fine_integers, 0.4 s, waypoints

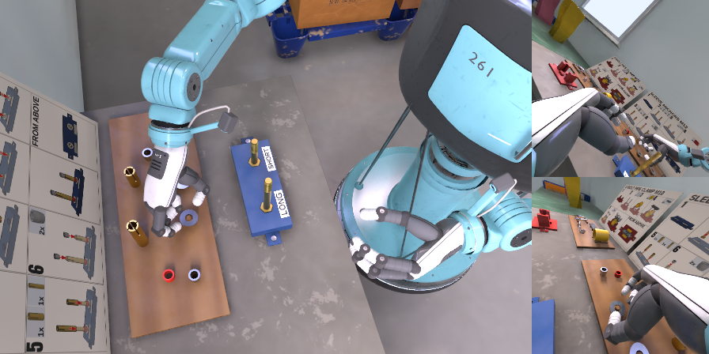R 615 -208 28, -8 36 -93, 97 23 0, 23, tips 16 21 106, 17 73 108, 7 44 74. L 459 9 123, 43 -90 0, -90 -43 0, 31, tips 15 -23 124, 21 -70 125, 4 -70 125. Base. Camera 722 67 720, -32 -32 -89, -74 68 3
61451,-20814,2840,-17542,-22127,-3446,2280,1648,2051,10646,1664,7285,10794,672,4377,7434,45867,911,12293,15268,-9709,15257,3140,1512,-2340,12428,2109,-6966,12514,414,-6994,12519,0,0,0

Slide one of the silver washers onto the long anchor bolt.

61446,-20831,1333,-17587,-22106,-3417,1360,1746,2512,10644,1737,6405,10792,673,4378,7446,45875,910,12278,15270,-9708,15255,3151,1531,-2415,12434,2106,-6927,12560,416,-6955,12536,3,-11,0
